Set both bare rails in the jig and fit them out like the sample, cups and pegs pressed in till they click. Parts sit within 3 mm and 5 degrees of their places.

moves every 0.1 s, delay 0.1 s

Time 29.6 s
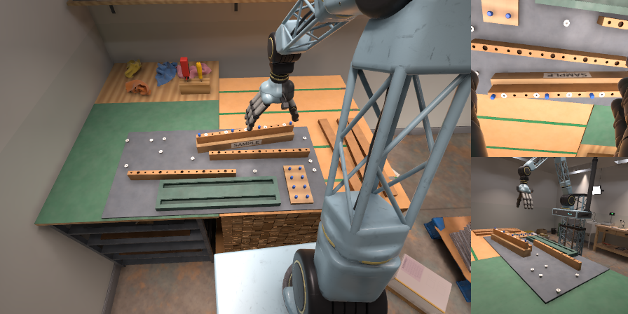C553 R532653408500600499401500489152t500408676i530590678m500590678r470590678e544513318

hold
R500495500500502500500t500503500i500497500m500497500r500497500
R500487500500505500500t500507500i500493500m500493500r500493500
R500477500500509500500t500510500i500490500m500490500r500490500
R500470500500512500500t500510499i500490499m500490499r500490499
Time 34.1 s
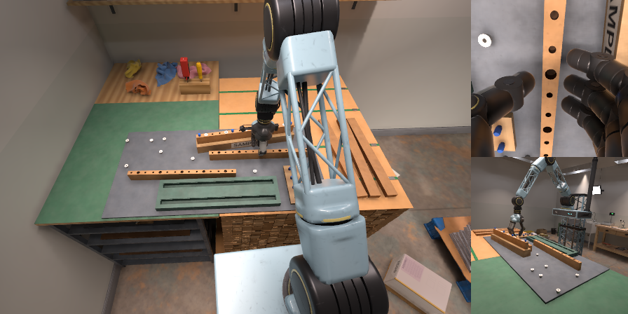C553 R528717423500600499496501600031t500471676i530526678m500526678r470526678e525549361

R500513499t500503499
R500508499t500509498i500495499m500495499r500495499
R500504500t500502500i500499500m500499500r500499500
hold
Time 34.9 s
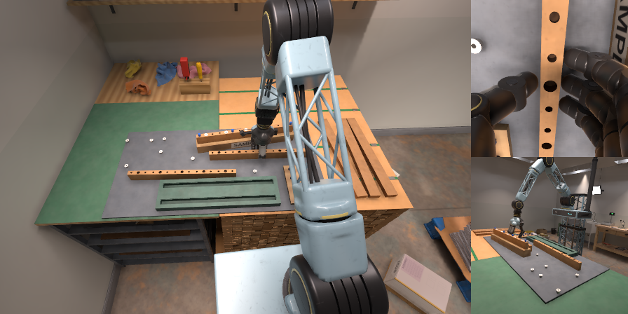C553 R528720423500600500496500600021t500477676i530522678m500522678r470522678e525552364

Rt500504500i500495500m500495500r500495500
Rt500504498i500497499m500497499r500497499
Rt500516494i500492497m500492497r500492497
Rt500526487i500486494m500486494r500486494
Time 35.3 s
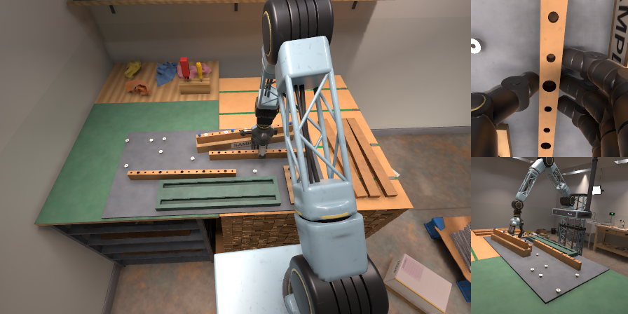C553 R528720423500600500496500600017t500479676i530519678m500519678r470519678e525552364

Rt500529485i500485494m500485494r500484494
Rt500529485i500484494m500484494r500484494
Rt500528486
hold
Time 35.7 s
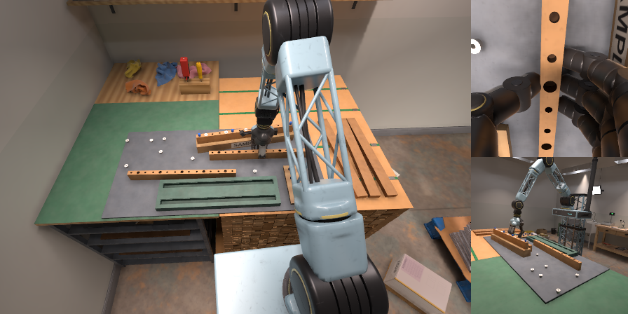C553 R528721423500600500496500600015t500481675i530519678m500519678r470519678e525552364

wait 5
R499491499
R498482497
R490471488499500500500
R482466476497500500500e487474475
R474468468496500500500e483474472
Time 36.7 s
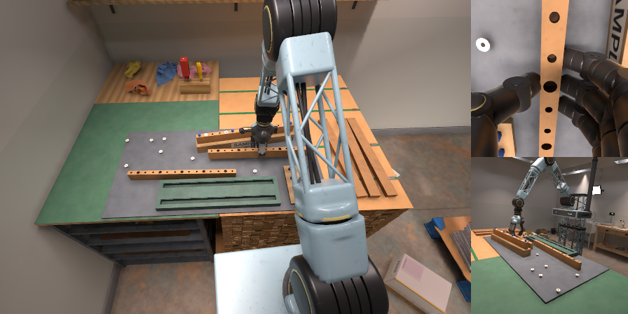C553 R525712419500600499496501600015t500481675i530519678m500519678r470519678e523544356

R469476462495499500500e482478474
R467484459495499500500e482482476
R466488457495500501500e483484478
R465491456496500501500e483487479
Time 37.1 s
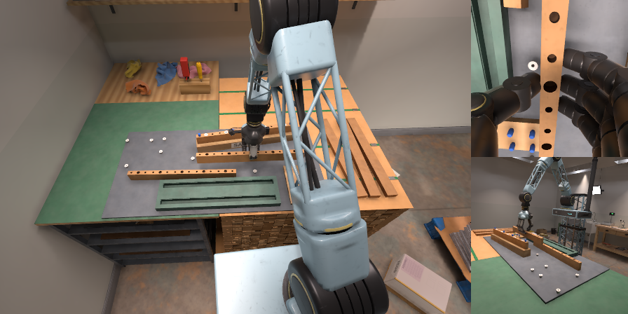C553 R510703401499600492496508600015t500481675i530519678m500519678r470519678e515536346

R466493457496500500500
R466495457495500500500
R465496457495500501500
R466498457495500501500
